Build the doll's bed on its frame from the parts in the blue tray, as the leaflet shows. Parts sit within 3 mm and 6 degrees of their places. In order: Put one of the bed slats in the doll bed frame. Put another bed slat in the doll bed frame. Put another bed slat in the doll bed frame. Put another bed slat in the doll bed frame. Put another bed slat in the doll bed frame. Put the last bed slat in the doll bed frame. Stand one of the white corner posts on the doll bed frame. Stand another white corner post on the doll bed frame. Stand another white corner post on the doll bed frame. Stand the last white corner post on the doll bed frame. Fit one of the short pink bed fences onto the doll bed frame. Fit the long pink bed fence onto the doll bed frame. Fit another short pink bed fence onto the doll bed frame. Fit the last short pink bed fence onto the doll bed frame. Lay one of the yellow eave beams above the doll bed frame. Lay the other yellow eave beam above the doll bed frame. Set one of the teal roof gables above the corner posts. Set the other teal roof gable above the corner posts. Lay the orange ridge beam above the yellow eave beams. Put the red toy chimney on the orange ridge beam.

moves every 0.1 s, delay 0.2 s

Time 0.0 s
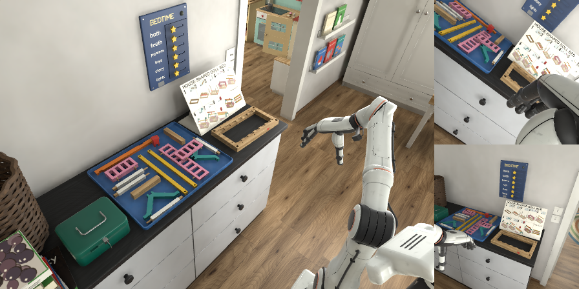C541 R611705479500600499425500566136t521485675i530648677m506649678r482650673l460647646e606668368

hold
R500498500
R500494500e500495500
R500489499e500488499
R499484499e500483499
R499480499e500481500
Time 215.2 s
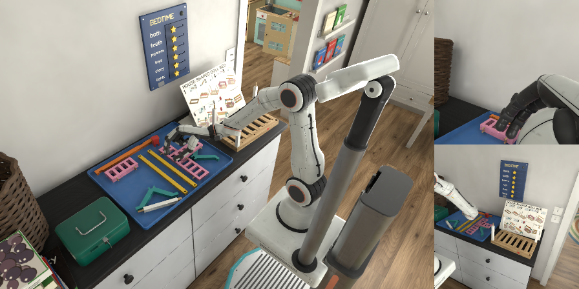C541 R454725492443573463418456537025t522544677i534590678m509589678r486557594l469555584e565619455

R491507484511474503500
R492508484511473503500
R492508484511473503500
R491508484511474502500
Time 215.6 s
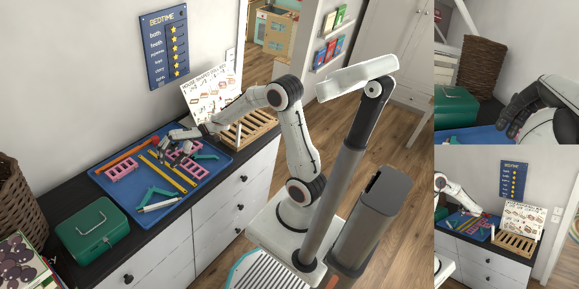C541 R451729484457579456414450494025t522544677i534590678m509589678r486557594l469555584e557625463

R491508484511474502500
R491508483511473502500
R492508482511473502500
R491507481511474502500
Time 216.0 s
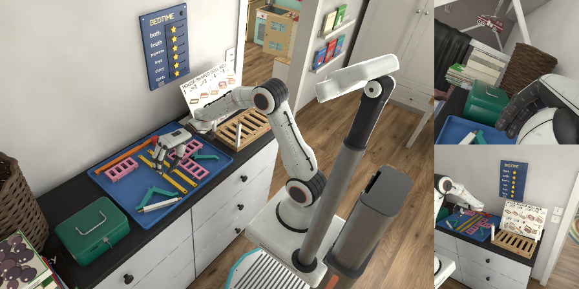C541 R448733476473586456427452451025t522544677i534590678m509589678r486557594l469555584e547631468

R489507479511474501500
R488507478512474501500
R488507477512474501500
R488506475512473502500
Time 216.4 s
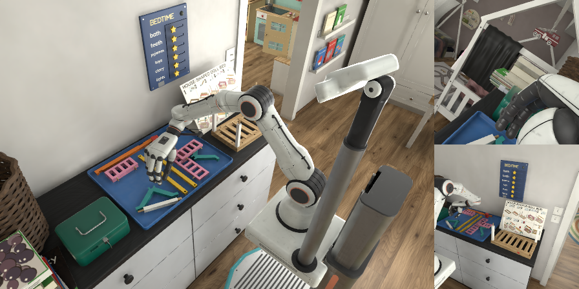C541 R444737468488592464454463419025t522544677i534590678m509589678r486557594l469555584e536638469

R488505475512473502500
R487505475512474502500
R488506476512474502500
R490508478512475502500
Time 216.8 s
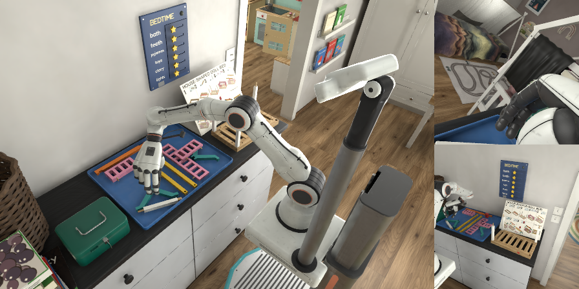C541 R439741458498598479493479403025t522544677i534590678m509589678r486557594l469555584e525646463

R491511481511478502500
R493516485509481501500
R496518491506487501500
R499518496503493501500
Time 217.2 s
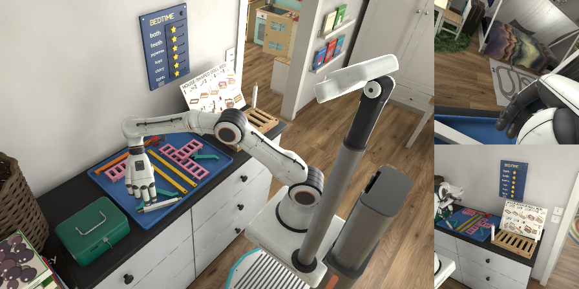C541 R434745450500600496529496404025t522544677i534590678m509589678r486557594l469555584e515653455

R501512499
R501505500
R501500500500500500500
hold
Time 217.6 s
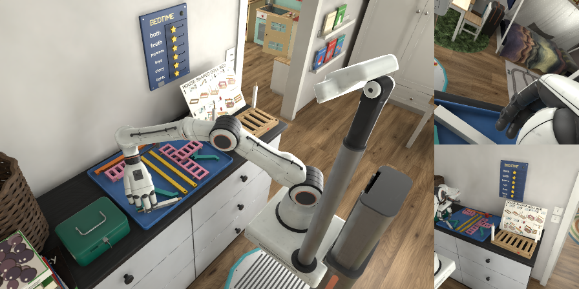C541 R433752448500600500538500407025t522544677i534590678m509589678r486557594l469555584e511658452

hold
R503506502500501501500
R504513504
R503516504
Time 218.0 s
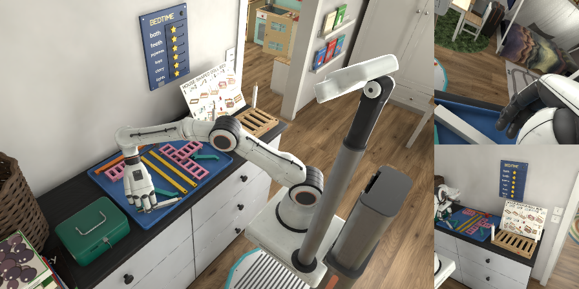C541 R433753448500600500538500407025t522544677i534590678m509589678r486557594l469555584e511659452

R502514502
R502508500
hold
hold
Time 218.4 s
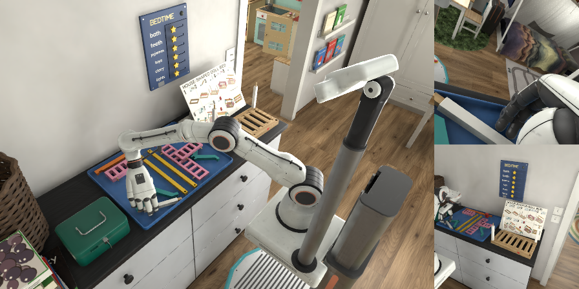C541 R433760450500600500537500407025t522544677i534590678m509589678r486557594l469555584e510660453

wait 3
R502499501
R503499502
hold
hold
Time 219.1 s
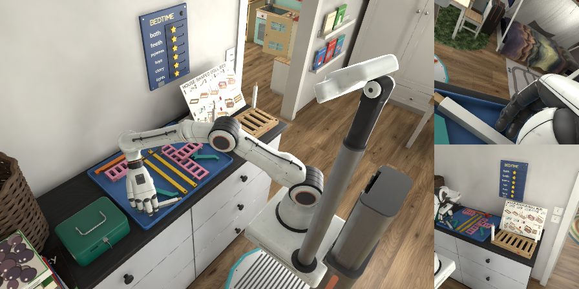C541 R434760450500600500537500407025t522544677i534590678m509589678r486557594l469555584e510660453

hold
Rt500504500i500496500m500497500
Rt500505500i500495500m500496500
Ri500495500m500496500
Rt500504500i500495500m500496500
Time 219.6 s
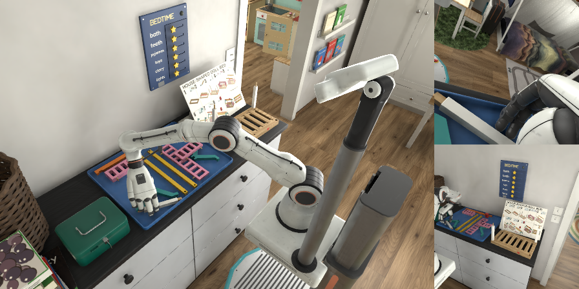C541 R434760450500600500537500407023t522544677i534589678m509588678r486557594l469555584e510660453

Rt500501500i499499500m499500500
Rt501512496i498494498m499495498r500500498l501500498
Rt502524491i498489495m499490495r500500496l501501496
Rt503530488i498485494m499486493r500500496
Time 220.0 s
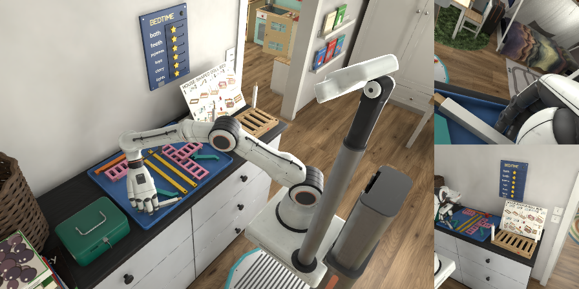C541 R434760450500600500537500407016t522548677i534584679m509585678r486557594l469555584e510660453

Rr500500496l501501496
Rt503528490i497485495r500500496l501501497
Rr500501496l501501497
Rr500501496l500501497
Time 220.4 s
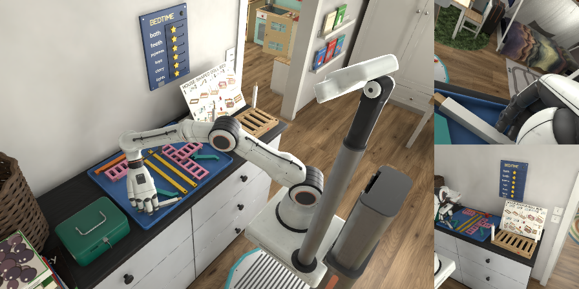C541 R434760450500600500537500407012t522551676i534584678m508584677r486557589l470556580e510660453

hold
R502497500r500501496l500501497
R502490500
R501482500r499501497l500501497
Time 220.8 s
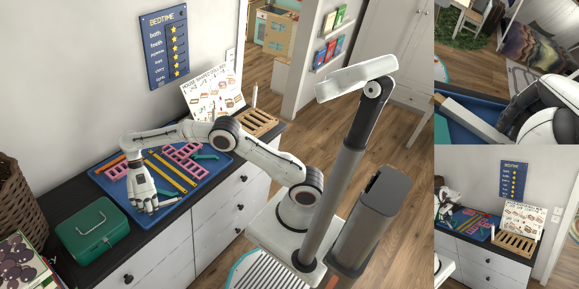C541 R434760450500600500537500407012t521551676i534584678m508584677r486558584l470558576e510660453

R501478500
R502479501r499502498
R502483501
R501487500
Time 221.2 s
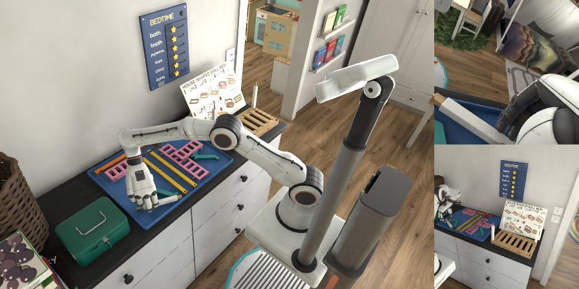C541 R434754450499600500537500407012t521551676i534584678m508584677r486559581l469559573e512657452

R501493500
hold
hold
hold
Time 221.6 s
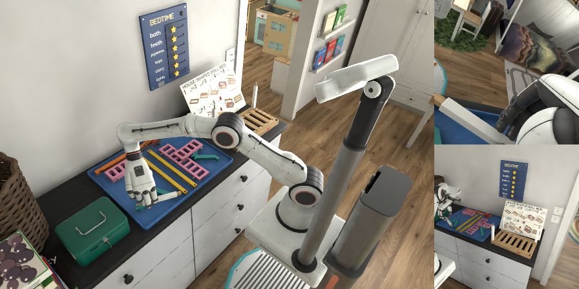C541 R434748450499600500537500407012t521551676i534584678m508584677r485560580l469559572e513656452

R505491507498501501500
R509483517496502502500
R516481533493503504500
R522486546492503505500
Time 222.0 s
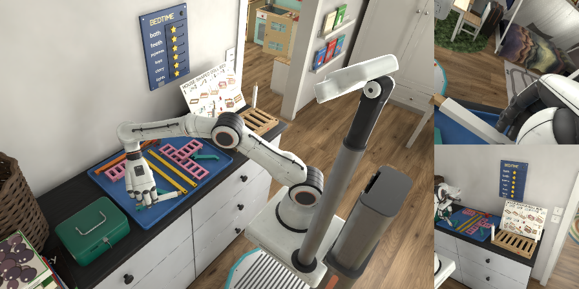C541 R434748451499600499537499407012t521551676i534584678m508584677r485560580l469559572e513655453

R526490554491502506500
R528490555491502507500
R530490557492503508500
R530490556493503509500t502527489r500501499
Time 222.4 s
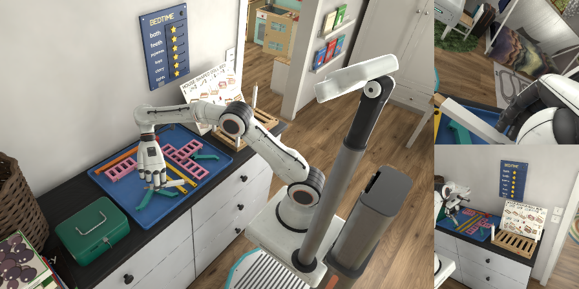C541 R442741468491599488534492406012t521551676i534584678m508584677r485560580l469559572e521650463

R531491555493503509500
R531492555493504510500
R532492555493505511500
R534492555494507512500
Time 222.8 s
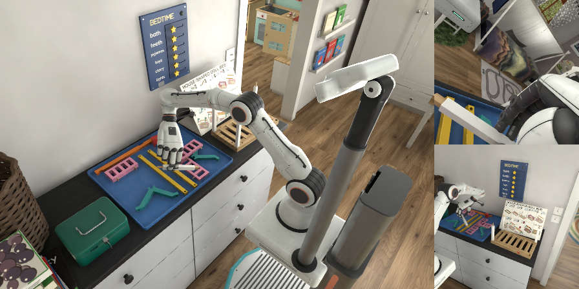C541 R454737493476594477531485406012t521551676i534584678m508584677r486561579l469559572e530648476

R535492551494508513500
R537491551495510514500
R538490549495511514500
R538489546496512513500
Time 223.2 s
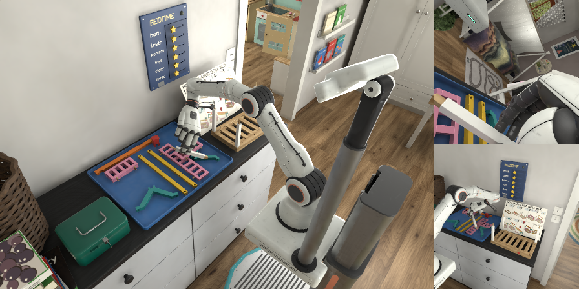C541 R467733516456585471525480405012t521551676i534584678m508584677r486561579l469559572e542649488

R540488545497514513500
R542487542497515513500
R544487539498515512500
R545487537499516511500
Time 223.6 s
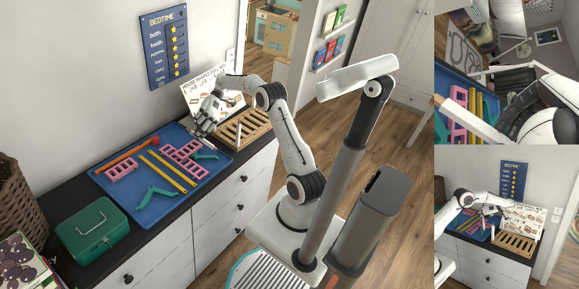C541 R482727538434571476511477403012t521551676i534584678m508584677r486561579l469559572e556650497

R547487533500516511500
R549488531500516511500
R550489529501515510500
R551489528503515509500
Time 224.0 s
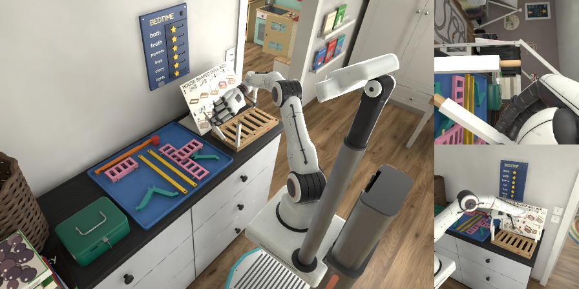C541 R501721556418557492492475404012t521551676i534584678m508584677r486561579l469559572e572648501

R552490526504515508500
R553492524505514507500
R554493523506514507500
R555495521507513507500
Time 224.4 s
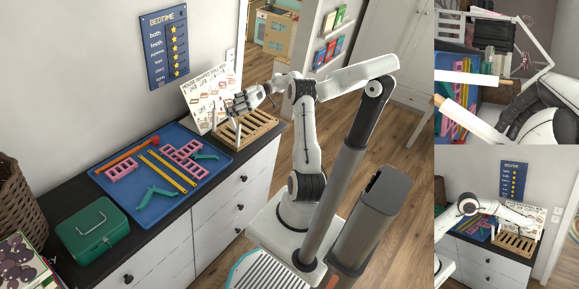C541 R523716570411545513474475407012t521551676i534584678m508584677r486561579l469559572e586646501

R555497520509513506500
R554498519510512505500
R555499520510512504500
R555500520511511504500
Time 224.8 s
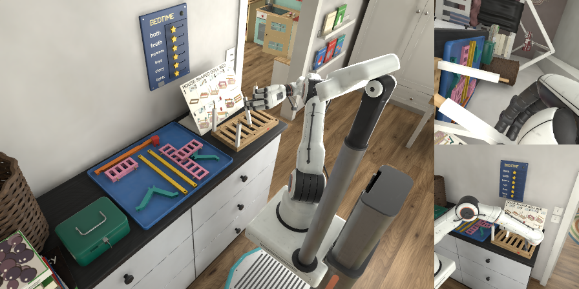C541 R547713581412532535458481411012t521551676i534584678m508584677r486561579l469559572e598647500

R553501520512511504500
R552501520512512504500
R551501521512513504500
R547503520511512504500
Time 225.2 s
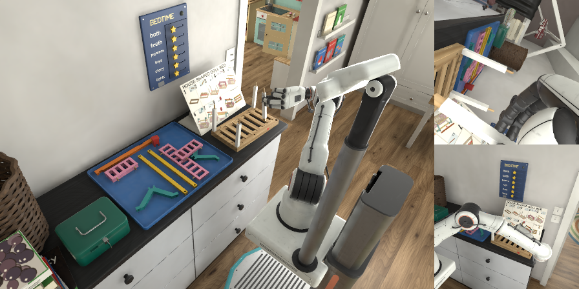C541 R572713591418519553444491417012t521551676i534584678m508584677r486561579l469559572e610651500

R534512515508510504500
R520521510505507503500t502527490i497484494
R507522505502504501500
R500517501501502500500
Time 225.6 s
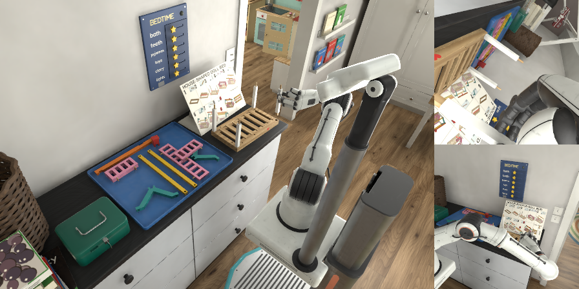C541 R593715601427504568432499427012t521551676i534584678m508584677r486561579l469559572e620659501

R498509499
hold
hold
hold
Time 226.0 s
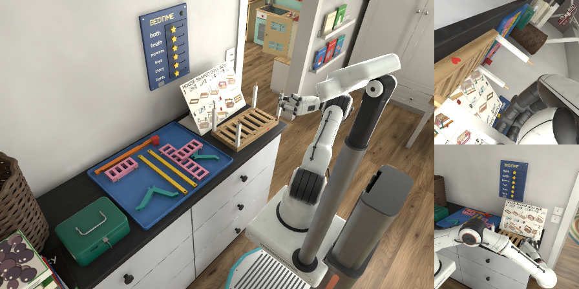C541 R595722602429501570430500429012t521551676i533583678m508584677r486561579l469559572e622663503

hold
hold
R498499499
hold
R498500498
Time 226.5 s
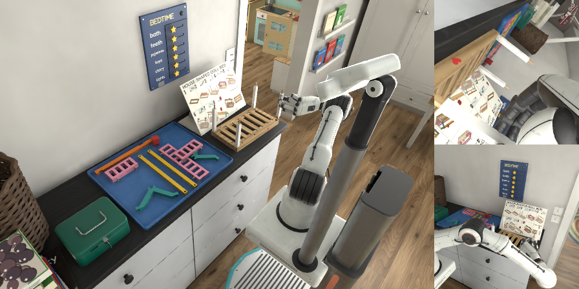C541 R595722602429502571429500429012t521551676i533583678m508584677r486561579l469559572e622663503

hold
R499499499
hold
R499500500500499500500
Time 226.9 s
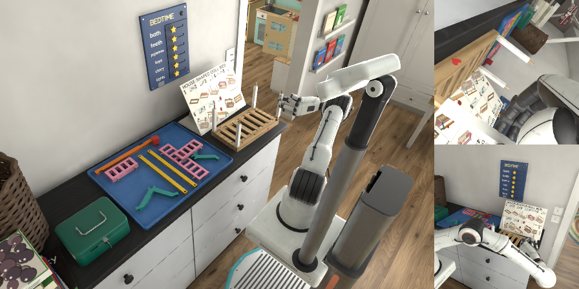C541 R594722602429502571429500429012t521551676i533583678m508584677r486561579l469559572e622663503

R499503501499498501500
R498504502499498501500
R498503501500498501500
hold
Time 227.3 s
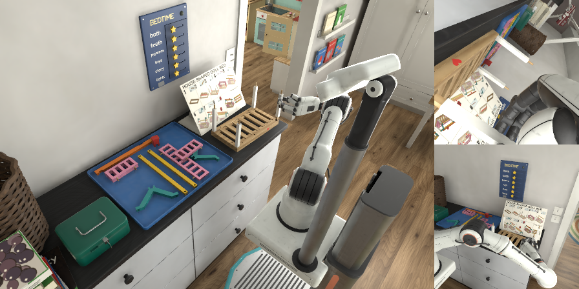C541 R594723603428502569431499428012t521551676i533583678m508584677r486561579l469559572e622664503

hold
hold
hold
R500500500
R500501500
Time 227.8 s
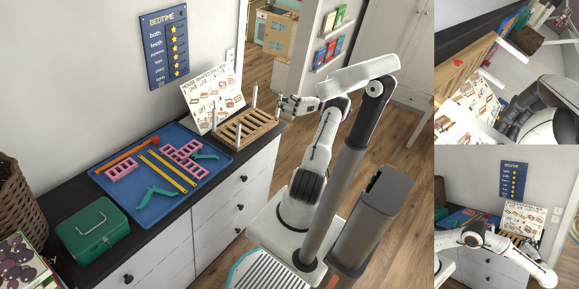C541 R593724603427501568432498427012t521551676i533583678m508584677r486561579l469559572e622667505

hold
R499501499
hold
R500501499
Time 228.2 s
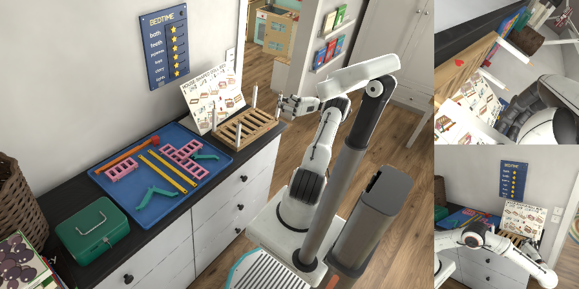C541 R594724603427501568432498427012t521551676i533583678m508584677r486561579l469559572e622667505

R500501499
R500501499
R499501499
R499501499
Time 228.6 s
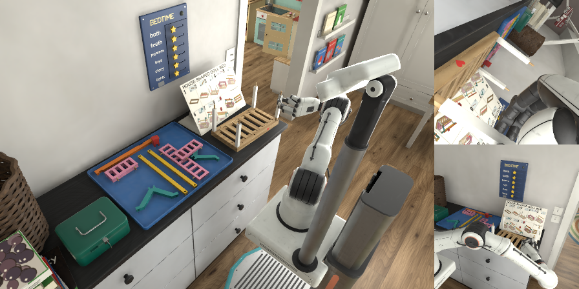C541 R594725603427501568432498427012t521550676i533583678m508584677r486561579l469559572e622668505

R499502498
R500504498t502526491
R500505499
R500505499
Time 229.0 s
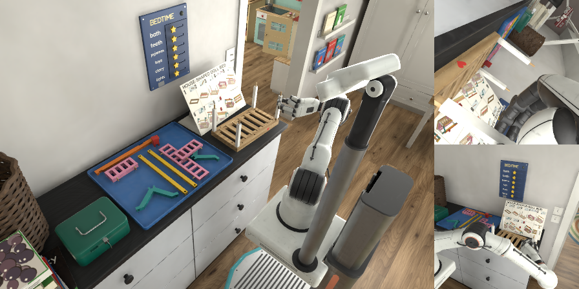C541 R593726603427501568432498427012t521551676i533583678m508584677r486561579l469559572e622668505

R499504499
R499504499
R499504499
hold
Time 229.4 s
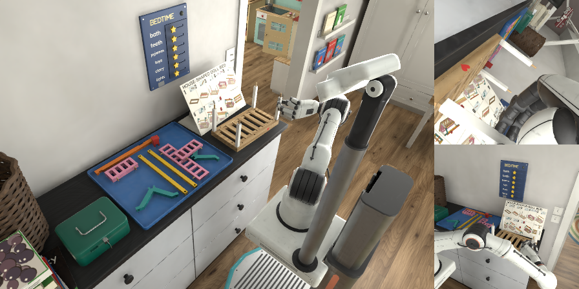C541 R594729603427501568432498427012t521550676i533583678m508584677r486561579l469559572e623670506

R500500499
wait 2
Rt501519494i498489496m500491496
Rt500506499i500497499m500497499
Rt500499500i500501500m500501500
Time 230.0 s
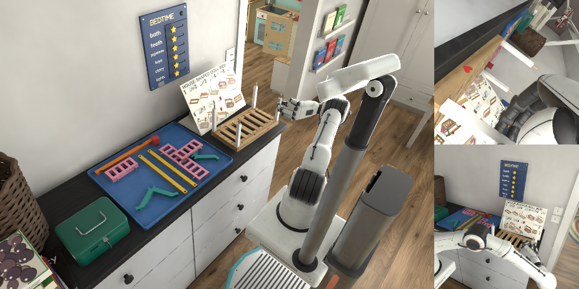C541 R594730603427501568432498427012t521550676i533583678m508584677r486561579l469559572e623670506

Rt500499500i500501500m500501500
Rt500499500i500502500m500502500
Rt500498500i500502500m500502500
Rt500497500i500503500m500503500
Rr500500501l500500501
Rt501498500i500502500r500496504l500499502
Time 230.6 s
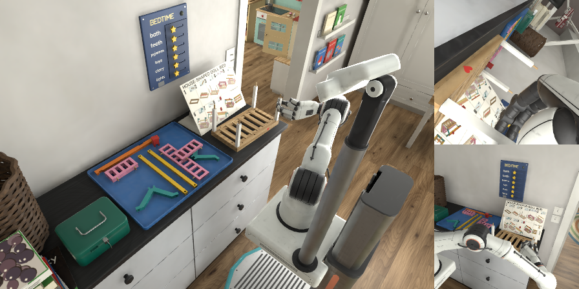C541 R594730603427501568432498427018t521547677i533586678m508587677r486561579l469559572e623670506

Rt501498500r500497509l501497508
Rm500501500r500499506l501498505
Rr500500504l502497505
Rr500500503l501498504
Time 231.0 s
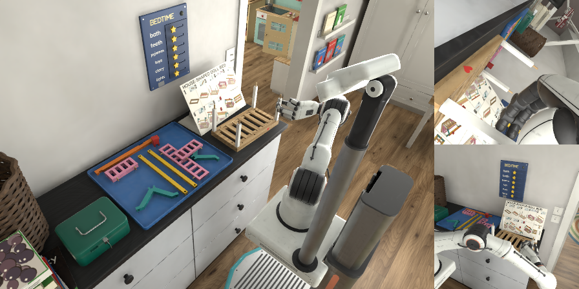C541 R594730603427501568432498427024t521544677i533589678m509589677r486557584l469557576e623670506

hold
Rr500500503l500500502
Rr500500503l500501502
Rr500500503
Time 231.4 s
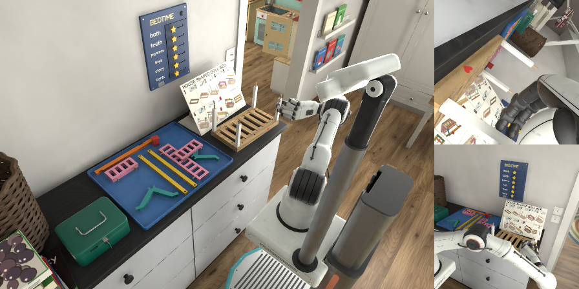C541 R594730603427501568432498427025t521543676i533589678m509590678r486557590l470554582e623670506

R501499498l501501502
R505496494
R510494490
R511493488
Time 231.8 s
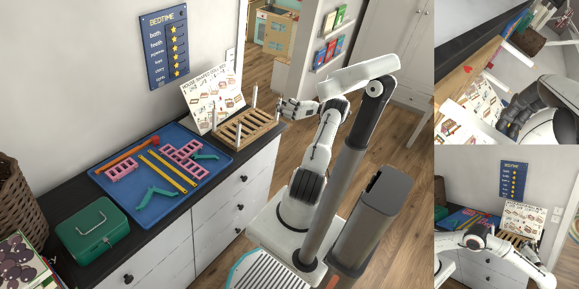C541 R594730603427501568432498427025t521543676i533589678m509590678r486557593l470555584e623670506

R508495491
R504497495
hold
R499499499
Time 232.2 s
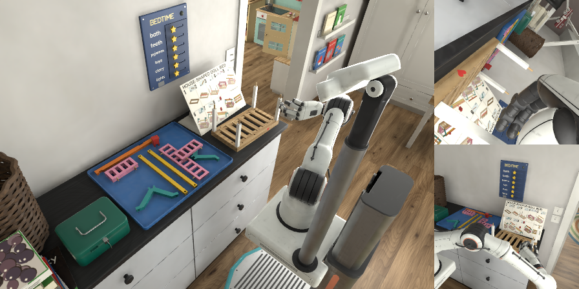C541 R598728599427501569431498427025t521543676i533589678m509590678r486557593l470556585e625667504

hold
Ri500501500
Rt500492502i500511503m500494496
Rt499474504i497529504m499478477
Rt500455501i495545501m499472453
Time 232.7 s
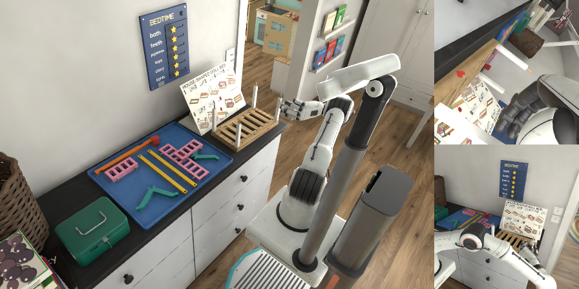C541 R598728599427501568432498427025t521543676i533589678m509590678r486557593l470556585e625667503

Rt501454497i491540497m499485445
Rt501468495i492527494m501495460
Ri494512496m502499482
Rm501499492
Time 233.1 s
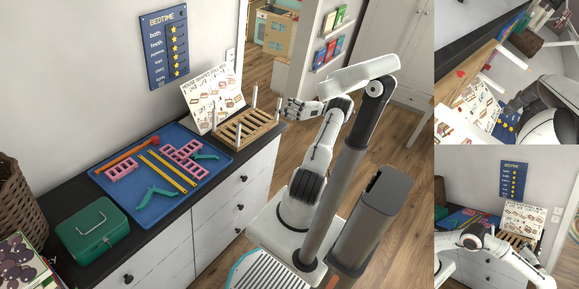C541 R598728599427501568432498427078t521499679i528636680m507561628r486557593l470556585e625667503

Rm500501495
R500498497t500503501i499496501
R504494488500499500500t500508501i500489501
R505490477500497499500t500511501i500490501
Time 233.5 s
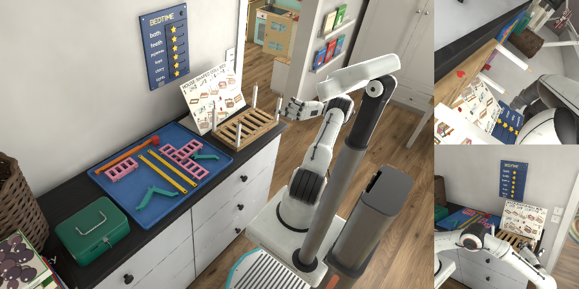C541 R598728599427501568432498427099t521485675i522648676m509561607r486557593l470556585e625667503

R493486465500493498500t500512500i500489500
R477484460499488498500t500511500i500488500
R461482462499484496500t500512500i500487500
R452483470499483495500t500512500i500488500
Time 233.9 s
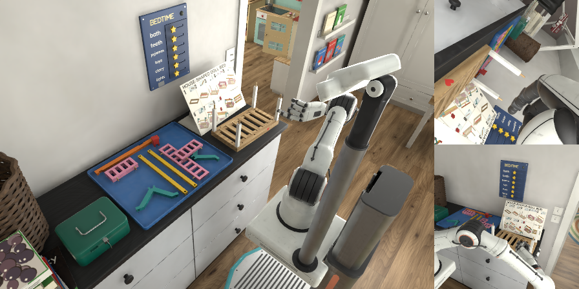C541 R598724590424502565435499424080t522497677i522635678m508562606r486557593l470556585e625661500

R444483480499483496500t500512500i500487499
R441482487500483497500t500511500i500488493
R439482492500484497500t500509498i500488485
R437483495500486497500t500509492i502488481
